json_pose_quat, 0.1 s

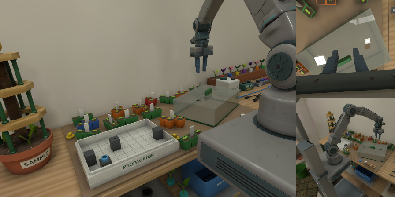R 579 -200 993, 0 -1 -100, -15 -99 1, 31. Camera -148 527 1206, 83 -45 -34, -50 -86 -7
{"arm": {"position": [0.579, -0.200, 0.993], "rotation": [0.004, 0.997, -0.074, 0.000], "gripper": 0.031}}

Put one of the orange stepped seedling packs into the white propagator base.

{"arm": {"position": [0.628, -0.196, 0.970], "rotation": [0.006, 0.995, -0.100, 0.003]}}
